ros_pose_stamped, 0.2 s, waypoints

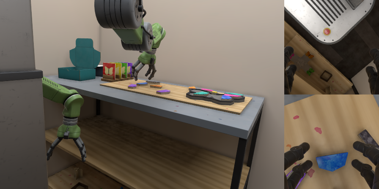R 605 73 918, 15 39 -91, 94 -35 1, 74, tips 18 -45 146, 18 45 147, -18 45 146, -18 -45 147. L 175 152 585, -14 0 -99, -70 71 10, 126, tips 18 74 147, 18 -74 147, -18 -74 147, -18 74 147. Base. Camera -280 -544 1058, 80 55 -22, 57 -82 5
right_pose: {position: {x: 0.6048, y: 0.0726, z: 0.9179}, orientation: {x: -0.801, y: -0.558, z: -0.180, w: 0.121}}
right_gripper: {position: 0.0744}
right_thumb: {thumb_x: 0.0184, thumb_y: -0.0452, thumb_z: 0.1464}
right_index: {index_x: 0.0184, index_y: 0.0452, index_z: 0.1467}
right_middle: {middle_x: -0.0184, middle_y: 0.0451, middle_z: 0.1463}
right_ring: {ring_x: -0.0184, ring_y: -0.0448, ring_z: 0.1468}
left_pose: {position: {x: 0.1753, y: 0.1521, z: 0.5850}, orientation: {x: 0.382, y: -0.922, z: -0.026, w: 0.065}}
left_gripper: {position: 0.1261}
left_thumb: {thumb_x: 0.0184, thumb_y: 0.0740, thumb_z: 0.1466}
left_index: {index_x: 0.0184, index_y: -0.0740, index_z: 0.1466}
left_middle: {middle_x: -0.0184, middle_y: -0.0740, middle_z: 0.1466}
left_ring: {ring_x: -0.0184, ring_y: 0.0740, ring_z: 0.1466}
base: {forward: 0.0000, left: 0.0000, turn_left: 0.000}

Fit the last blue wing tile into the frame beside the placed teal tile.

right_pose: {position: {x: 0.6043, y: 0.0728, z: 0.8980}, orientation: {x: -0.803, y: -0.557, z: -0.174, w: 0.123}}
right_gripper: {position: 0.0743}
right_thumb: {thumb_x: 0.0184, thumb_y: -0.0448, thumb_z: 0.1464}
right_index: {index_x: 0.0184, index_y: 0.0447, index_z: 0.1467}
right_middle: {middle_x: -0.0184, middle_y: 0.0449, middle_z: 0.1463}
right_ring: {ring_x: -0.0184, ring_y: -0.0446, ring_z: 0.1468}
left_pose: {position: {x: 0.1754, y: 0.1520, z: 0.5850}, orientation: {x: 0.382, y: -0.922, z: -0.027, w: 0.065}}
left_index: {index_x: 0.0184, index_y: -0.0741, index_z: 0.1465}
left_middle: {middle_x: -0.0184, middle_y: -0.0741, middle_z: 0.1465}
left_ring: {ring_x: -0.0184, ring_y: 0.0741, ring_z: 0.1465}
base: {forward: 0.0000, left: -0.0001, turn_left: 0.000}
